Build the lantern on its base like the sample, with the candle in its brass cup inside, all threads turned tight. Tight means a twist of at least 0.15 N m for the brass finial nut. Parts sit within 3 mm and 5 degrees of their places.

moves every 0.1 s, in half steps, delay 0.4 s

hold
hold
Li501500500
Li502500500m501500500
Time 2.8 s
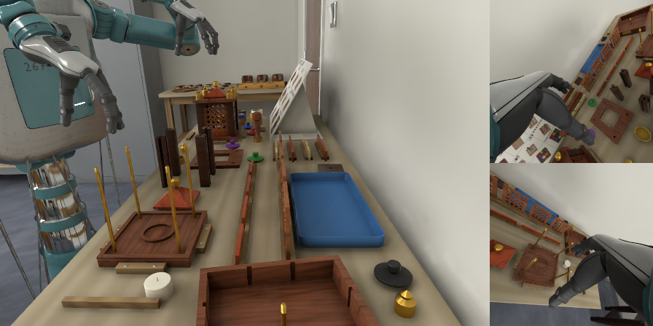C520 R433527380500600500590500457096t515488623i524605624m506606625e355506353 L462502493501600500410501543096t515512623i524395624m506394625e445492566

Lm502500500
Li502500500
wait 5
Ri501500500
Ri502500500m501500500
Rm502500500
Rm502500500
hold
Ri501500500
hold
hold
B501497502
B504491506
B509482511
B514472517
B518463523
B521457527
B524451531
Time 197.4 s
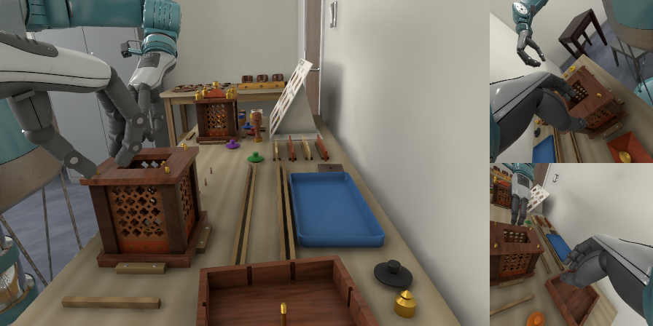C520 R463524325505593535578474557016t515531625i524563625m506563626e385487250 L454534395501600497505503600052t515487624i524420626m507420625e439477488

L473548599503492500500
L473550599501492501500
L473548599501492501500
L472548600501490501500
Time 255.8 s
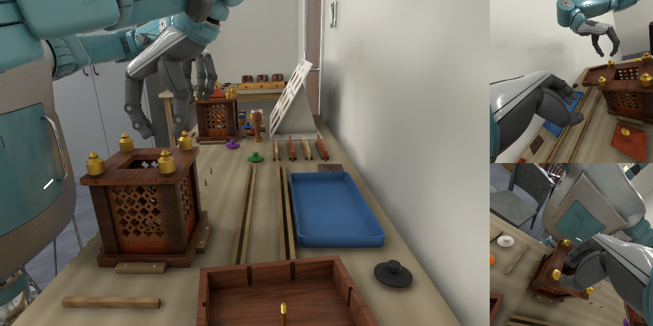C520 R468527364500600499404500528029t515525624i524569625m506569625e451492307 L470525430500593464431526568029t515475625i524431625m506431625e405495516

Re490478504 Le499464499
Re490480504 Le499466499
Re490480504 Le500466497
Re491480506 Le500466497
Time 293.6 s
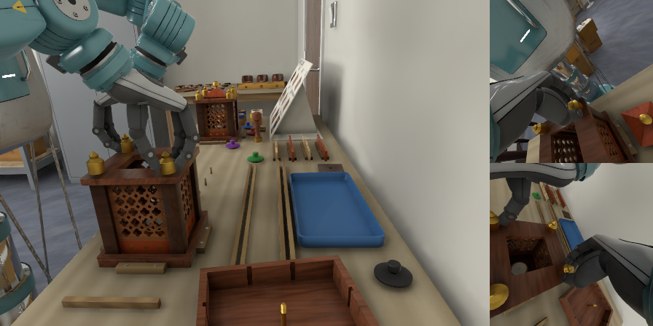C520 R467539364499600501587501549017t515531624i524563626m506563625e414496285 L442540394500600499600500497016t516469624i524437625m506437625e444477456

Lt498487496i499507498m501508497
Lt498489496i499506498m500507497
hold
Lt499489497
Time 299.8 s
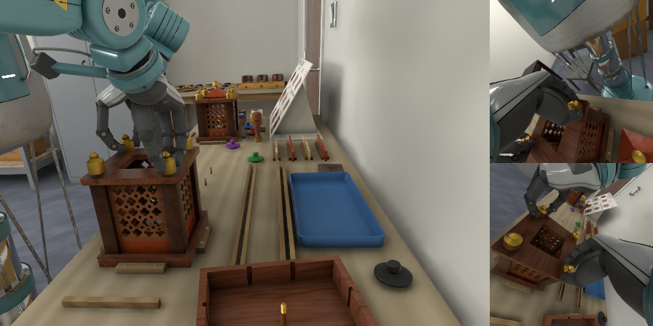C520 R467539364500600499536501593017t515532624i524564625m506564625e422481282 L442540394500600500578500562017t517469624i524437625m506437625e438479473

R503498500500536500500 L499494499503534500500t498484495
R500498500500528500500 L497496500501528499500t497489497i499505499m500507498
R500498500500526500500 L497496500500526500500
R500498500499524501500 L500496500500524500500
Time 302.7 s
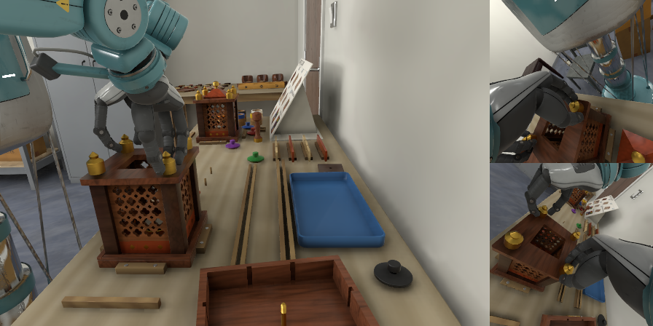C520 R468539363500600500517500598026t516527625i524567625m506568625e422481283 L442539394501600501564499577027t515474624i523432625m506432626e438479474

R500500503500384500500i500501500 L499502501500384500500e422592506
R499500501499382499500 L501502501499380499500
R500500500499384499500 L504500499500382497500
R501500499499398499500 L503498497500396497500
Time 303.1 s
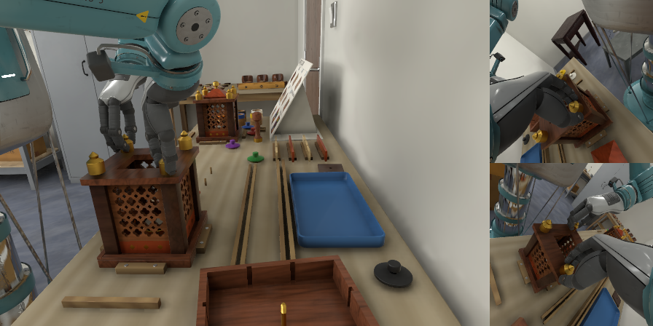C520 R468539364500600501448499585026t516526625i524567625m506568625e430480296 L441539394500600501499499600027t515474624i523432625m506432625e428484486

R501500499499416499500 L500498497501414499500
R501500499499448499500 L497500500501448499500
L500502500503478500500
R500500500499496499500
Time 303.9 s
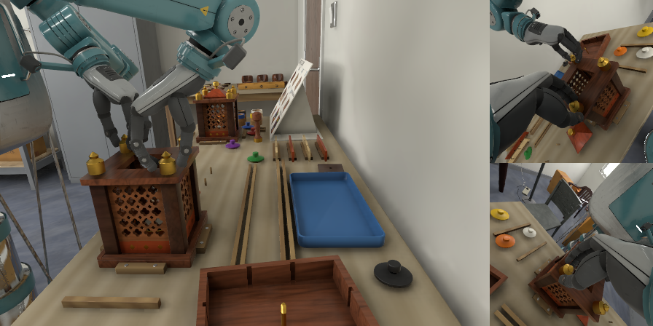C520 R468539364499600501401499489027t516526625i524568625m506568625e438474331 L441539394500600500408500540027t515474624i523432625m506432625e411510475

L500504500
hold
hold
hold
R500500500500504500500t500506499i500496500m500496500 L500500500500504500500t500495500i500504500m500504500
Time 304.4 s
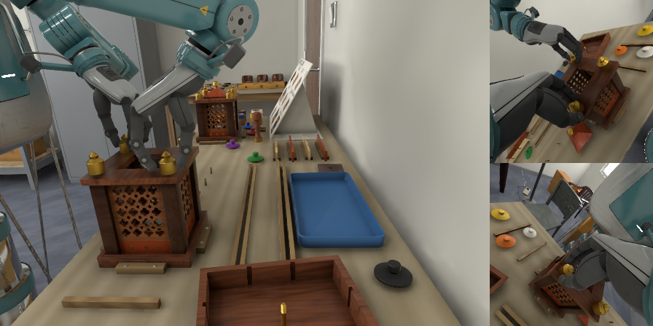C520 R468539364500600501401500489027t516526625i524568625m506568625e438474331 L441539394500600500408500540027t515474624i523432625m506432625e411510474

R500498500500510500500 L500498500500510500500i500505500
R500500500500520500500t500506500i500496500m500495500 L500500500500522500500t500495500m500504500
R500502500500532500500t500499500i500495500m500495500e503500477 L500502500500532500500t500501500i500505500m500505500
R499502499500538500500i500498500m500501500 L500502500499538501500t500496499i500502499m500501499
R500500497500540500500t500507498i500498499m500497499 L500500500499538501500t501489497i499505498m500504498
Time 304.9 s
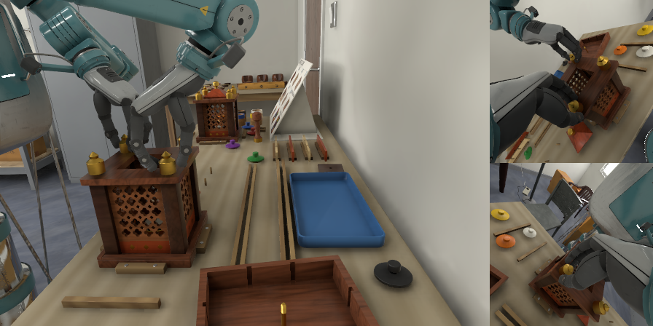C520 R468539364500600501401500490025t516527625i524568625m506567625e438474331 L441539394500600500409500541026t515474624i523433625m506433625e411510474

R501500499500540500500t501516495i499496498m500494497 L500500500499538501500t502481494i499508497m500506497
R500500500500538500500t502521493i499493497m499491496 L500498500500540500500t502480494i499509497m499508497
R500500500501538501500i498492498m499490496 L500498500500540500500
R500500500501538501500 L500498500499538499500t501482494i498509497
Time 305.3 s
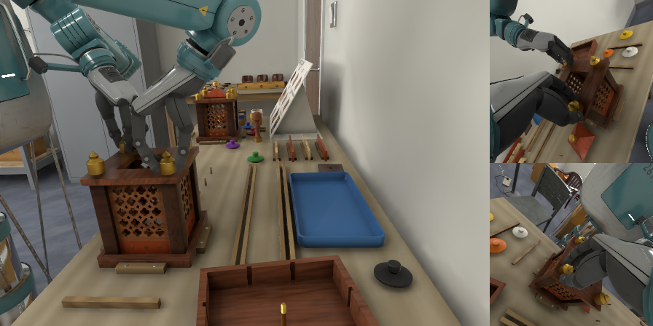C520 R468539364500600500400500510020t515528625i524563626m506563626e438474326 L442539394500600500419500559020t515472625i524437626m506437625e413506479

R499500501500538500500t502518494 L500498500499538499500m500507497
R500500500500494500500 L500500500500494500500
hold
hold
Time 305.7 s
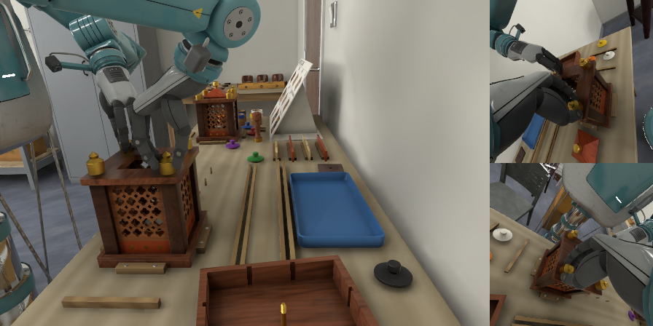C520 R468539364500600500407500537017t515531624i524563625m506564625e437476318 L441540394500600501439500579017t516469624i524437625m506438625e415500484

hold
hold
R500498500500506500500
R500498500500514500500
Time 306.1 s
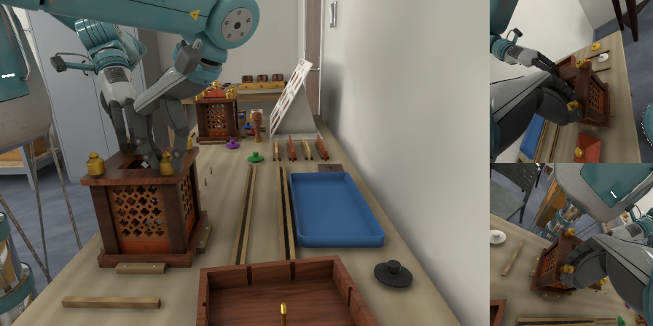C520 R468539364500600501409499541017t516531624i523563625m506563625e437477317 L441540394500600500443500582017t515469624i523437625m506437625e415500485

R500500500500532500500
R500500500499552499500
R500500500499576499500e478512418
R500502500500594500500
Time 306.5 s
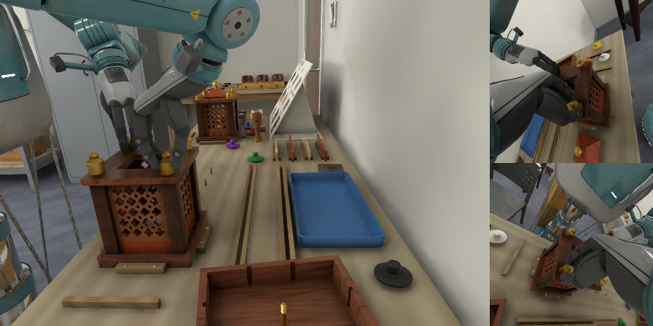C520 R468539364500600500409499542017t516531624i523563625m505563625e437477317 L441540394500600500442500582017t515469624i523437625m506437625e415500485

R501500499500604500500
R501500499501608499500
R501500499501604499500e457498419
R501500499503598500500
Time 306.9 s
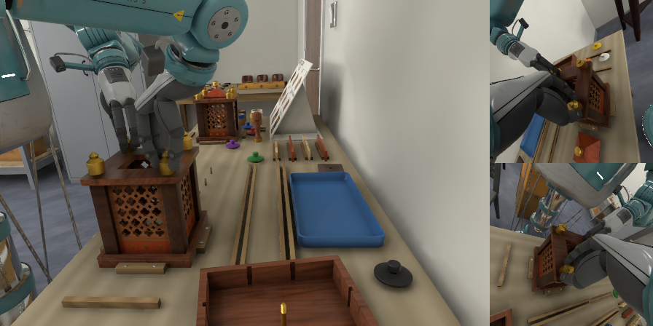C520 R468539364500600499430501571017t516531624i523563625m506563625e434479306 L441540394500600500442500582017t515469624i523437625m506437625e415500485

R500502500501594501500t500517495i499491497e462516459
R500502500500594500500e452558482
R500500500500600500500e449580505
R501502499500606500500
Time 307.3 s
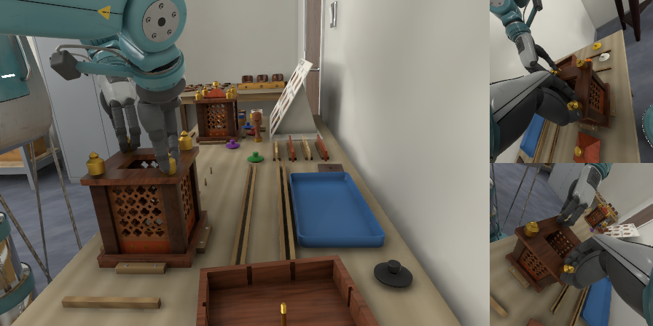C520 R467539364500600499497501600017t516531624i523563625m506563625e425481287 L441540394500600500442500581017t515469624i523437625m506437625e415500485

R503500497500600500500
R503500497499586499500
R503500497499562499500
hold
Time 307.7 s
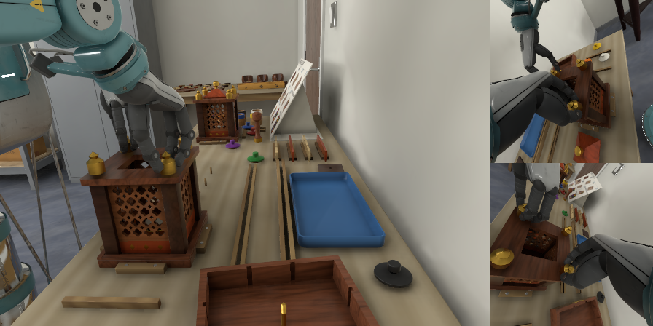C520 R467539364500600500560500580017t515531624i524563625m506563625e416490282 L441540394500600500442500581017t515469624i523437625m506437625e415500485

R503500497500508500500
hold
hold
R503500497499496499500t501509498i499496499m500495498
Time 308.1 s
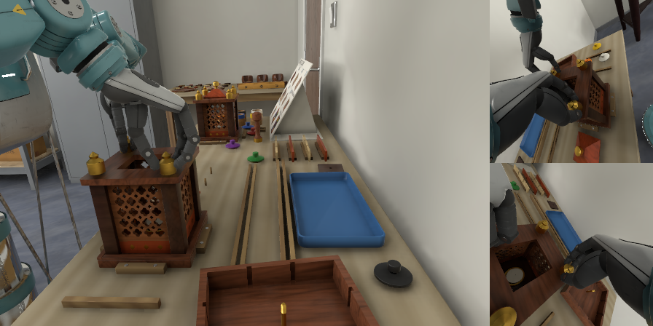C520 R467539364500600500595500532017t515531624i524563625m506563625e413500290 L441540394500600500442500581017t515469624i524437625m506437625e415500485

R503498497499490499500t500501500i500500501m500499500
R501500496500478500500t500499500i500501500m500501500
R501502499500462500500t499499500i500501500m500502500
R500504500499428501500t499498499i500502499m500503499
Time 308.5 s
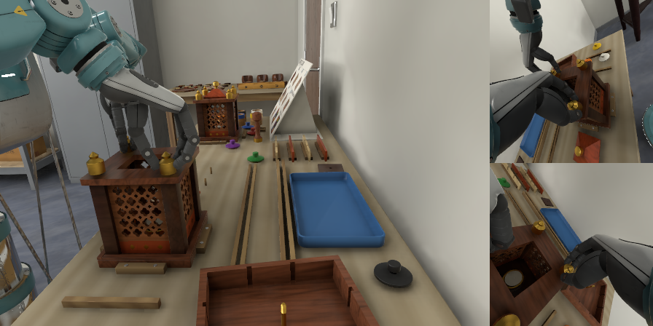C520 R467539364500600500596500528017t515531624i524563625m506563625e413500291 L441540394500600500442500581017t515469624i524437625m506437625e415500485

R500502500499400501500t499498500i500502500m500503500
R500500500501394501500t500498500i500502500m500503500e540418467
R500498500503400500500e554404484
R504498496501406501500e551424506
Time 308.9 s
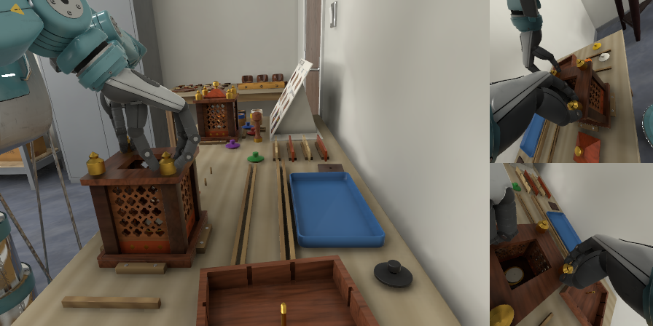C520 R467539364500600500591500541020t516529625i524565626m506564625e413498288 L441540394500600500442500581017t515469624i523437625m506437625e415500485

R506498497500408500500t500499500
R504498501503408500500
R503498503503400500500
R501498501500390500500
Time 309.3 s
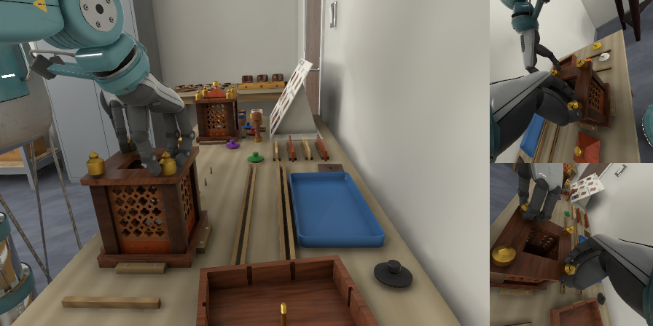C520 R467540364500600499542501591025t515527624i524567625m506568625e420484282 L441540394500600500442500581017t515469624i523437625m506437625e415500485

R500498503500384500500m501500500
R500498503500382500500e545476621
R501500501500382500500
R503500500499384499500
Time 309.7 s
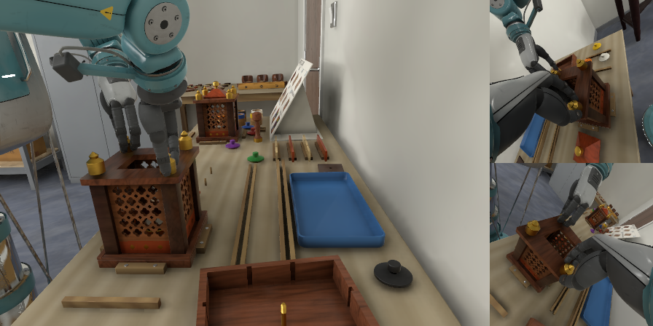C520 R468540363500600500477500597026t515526624i524567626m506568625e428480291 L441540394500600500442500581017t515469624i523437625m506437625e415500485

R500500500497396500500
R500500500496414499500
R501500499497448497500
Lt500483494i499510497
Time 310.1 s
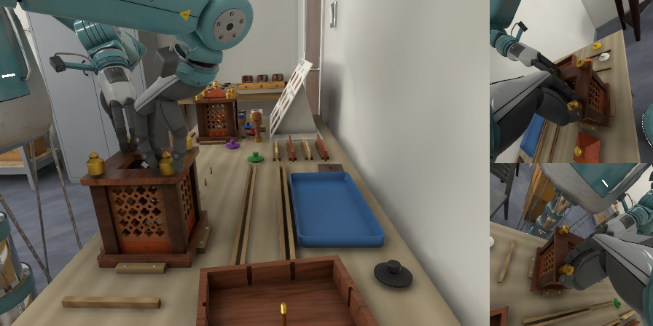C520 R468539364500600501412499548026t515526624i524567626m507568625e437476314 L441540394500600500442500581017t515469624i523437625m506437625e415500485

R501500499499496499500
hold
hold
R501500499500504500500t500505500i500494500m500495500
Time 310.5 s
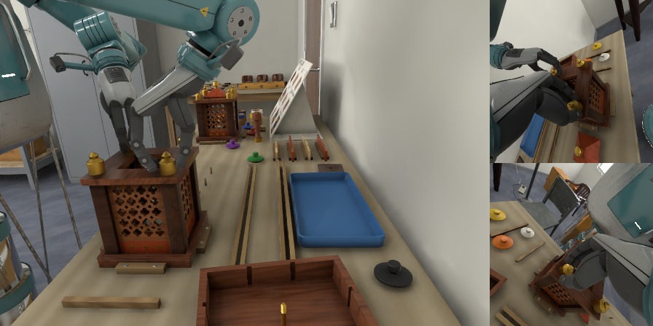C520 R468539364500600500400500491026t515526624i524567626m507568625e438474331 L441540394500600500442500581017t515469624i524437625m506437625e415500485

R501498499500510500500
R500500500500522500500i500494500m500495500
R500502500500538500500t500501500i499499500m500499500e503502469
R500502500500568500500t501508498i499496499m499497499
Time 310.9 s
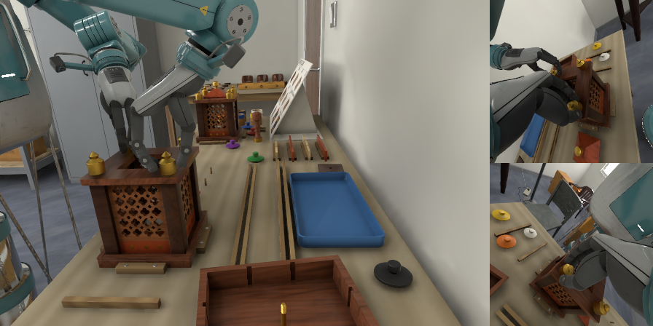C520 R468539364500600500401500489026t515526624i524567626m507568625e438474331 L441540394500600500442500581016t515469624i524437625m506437625e415500485

R501502499500594500500t502515495i498493497m499494497
R501500499501584501500t503520493i498490496m499491496
R499500499501558501500t502516495i498491497m500492497
R500500500500542500500t503517495i498490497m500491497e489502452
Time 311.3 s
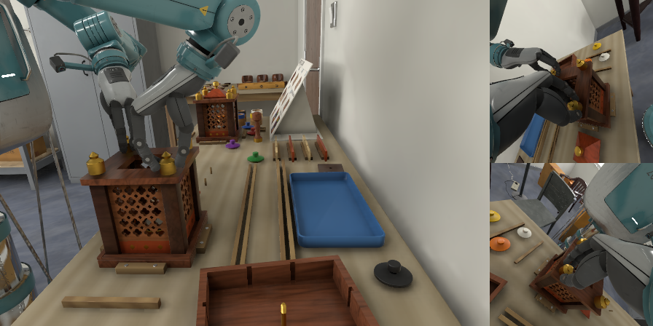C520 R468539364500600500400500504020t515529625i524563626m507564626e438474328 L441540394500600500442500581016t514469624i524437625m506437625e415500485

R500498500501538499500
R500498500501538499500
R500500500500544500500m500492496
R500500500500570500500 Lt502483495m500508497
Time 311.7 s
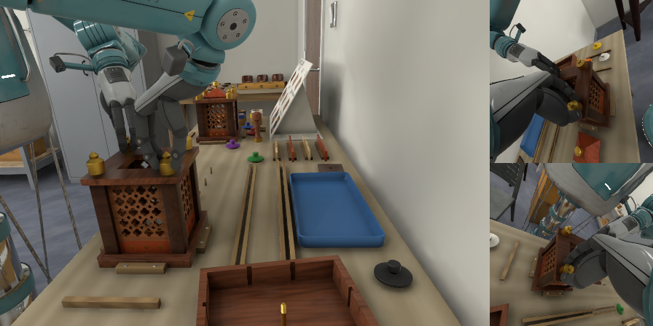C520 R468539364500600500417500556017t514531624i524563625m506564625e436478312 L441540394500600500442500581016t514469624i524438625m506437625e415500485

R501500499500592500500e463506413
R500498500503580500500
R500498500503552500500
R500498500501536501500
